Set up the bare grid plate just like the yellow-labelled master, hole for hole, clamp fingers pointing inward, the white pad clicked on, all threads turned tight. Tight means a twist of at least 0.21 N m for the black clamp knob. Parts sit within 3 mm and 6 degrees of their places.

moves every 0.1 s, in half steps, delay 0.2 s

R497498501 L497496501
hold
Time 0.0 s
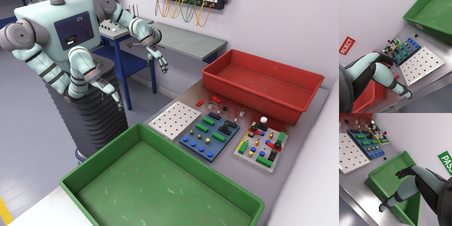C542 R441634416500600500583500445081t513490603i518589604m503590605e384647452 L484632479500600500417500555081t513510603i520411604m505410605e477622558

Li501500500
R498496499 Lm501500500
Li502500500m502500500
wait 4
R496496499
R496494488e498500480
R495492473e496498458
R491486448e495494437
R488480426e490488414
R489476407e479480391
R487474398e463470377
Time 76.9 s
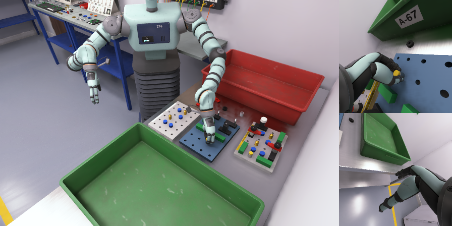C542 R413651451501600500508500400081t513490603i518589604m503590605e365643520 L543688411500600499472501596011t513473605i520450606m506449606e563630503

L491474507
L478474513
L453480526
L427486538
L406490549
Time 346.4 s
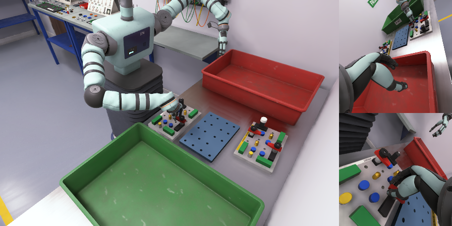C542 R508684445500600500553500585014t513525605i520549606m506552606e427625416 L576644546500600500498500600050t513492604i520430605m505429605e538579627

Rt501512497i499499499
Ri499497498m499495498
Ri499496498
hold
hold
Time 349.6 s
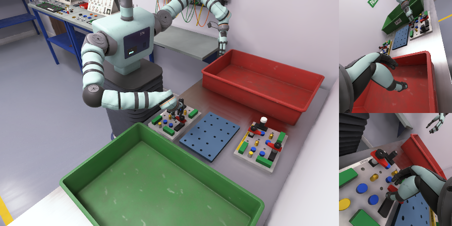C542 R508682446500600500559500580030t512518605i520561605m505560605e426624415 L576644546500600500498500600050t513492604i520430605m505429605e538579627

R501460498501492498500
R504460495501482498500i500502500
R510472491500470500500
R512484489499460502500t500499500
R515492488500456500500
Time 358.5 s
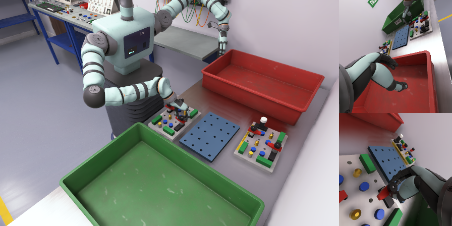C542 R514680441501600500593499463017t506525603i521553605m505556605e426625415 L577644546500600500498500600050t513492604i520430605m505429605e538579627

R498496499t515524491i497488496
hold
hold
Rt516524491
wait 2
Rt516525490m500488495
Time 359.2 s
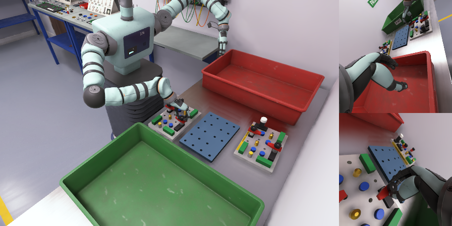C542 R514680441501600500593499463018t508524604i521554605m505555605e426625415 L576644546500600500498500600050t513492604i520430605m505429605e538579627

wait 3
Rt516525490i496487495
R497496501498498499500t512519494i497490497m499491497
R497496501498480499500t504507499i499496499m500497499
R497498501500456500500t499500500i501500500m500501500
R496498501501430503500t499499500i501501500
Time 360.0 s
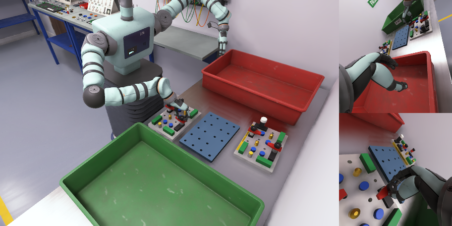C542 R514680441501600499594499466019t509524604i520555605m505555605e426625415 L577644546500600500498500600050t513492604i520430605m505429605e538579627

R496498501501414503500t499501500i500499500
R499496497501422498500t500500499i500499500m500501500
R501494498501440498500t504505499i498497499m500499499
R498496499501466498500t505514497i498493498m500494498
Rt505523493i497489496m500489496
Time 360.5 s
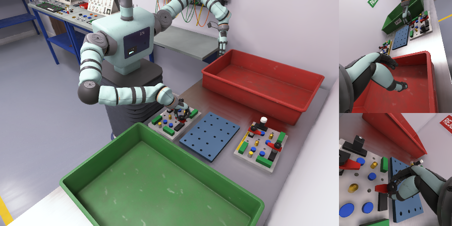C542 R514680441500600499595500531023t509521604i521556606m505558605e423619414 L577644546500600500498500600050t513492604i520430605m505429605e538579627

R497496501500518500500t503524492i498488496
R497496501501544503500t501518495i499491498m500492498
R497498503501570503500e494530504
R497498501500590500500t503518495m499491497
R499496497499584497500t507520493i498491497m499488495
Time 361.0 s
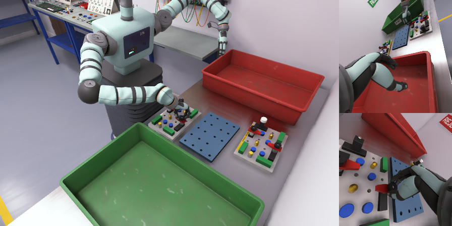C542 R514680441499600500598501518020t509524604i521555605m506557605e424618413 L576644546500600500498500600050t513492604i520430605m505429605e538579627

R499496497499564497500t510522493i497490497m499486495
R499496497499538497500t512522492i497489496m499487494
Rm499489495
Rt512522492i497489496
hold
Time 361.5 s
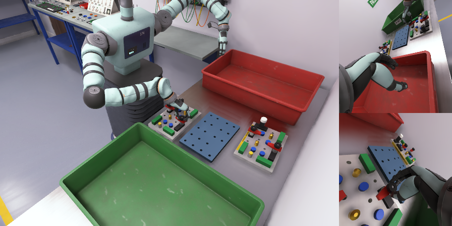C542 R514680441501600500593499462016t504526603i521554605m505554604e426626416 L577644546500600500498500600050t513492604i520430605m505429605e538579627

hold
Rt513522492
R497494501
R497494503
Rt515522492i497488496
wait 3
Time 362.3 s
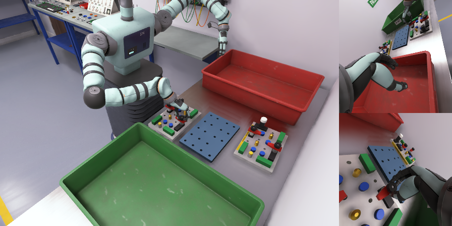C542 R514680441501600500593499463016t504526603i521554605m505554604e426626416 L577644546500600500498500600050t513492604i520430605m505429605e538579627

hold
Rt516523492
hold
hold
hold
hold
Rt517523491
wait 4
Rt510513497i498493498m500494498
Rt501501500i500499500m500499500
Rt500499500i500501500m500501500
Rt501499500i500502500m500502500
Rt502498500i500502500m500502500
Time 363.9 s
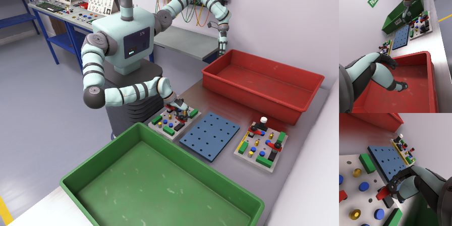C542 R514680441501600500593499463018t504524604i521555606m505555605e426626416 L576644546500600500498500600050t513492604i520430605m505429605e538579627

Rt501498500i500503500m500503500
Rt504492500i500506500m500507500
Rt506493501i499505500m500507500
Rt506496500m500504500
Rt504499500m500499500
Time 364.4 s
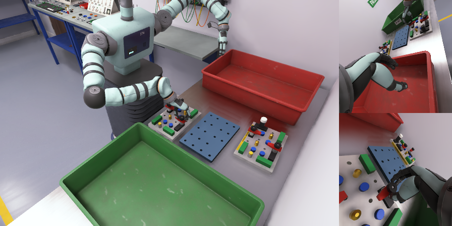C542 R514679441501600500593499462029t507519604i521560606m505561605e426626416 L577644546500600500498500600050t513492604i520430605m505429605e538579627

R498496499t502498500i499503500m500501500
R498492499m500501500
R497482501501500498500t501498500
R496466501t501499500
R496446499t501496500i500503499m500504500
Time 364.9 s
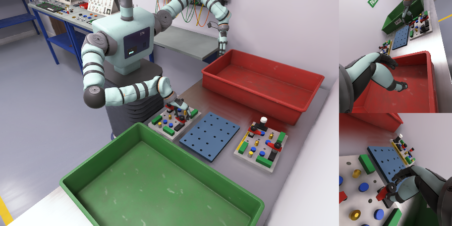C542 R514678441501600500593499462037t512515604i520564606m505564605e426626416 L577644546500600500498500600050t513492604i520430605m505429605e538579627

R496422494500502500500
R495402485i500503500m500503500
R491388471500504500500
R487384453500506500500
R479392433500508500500
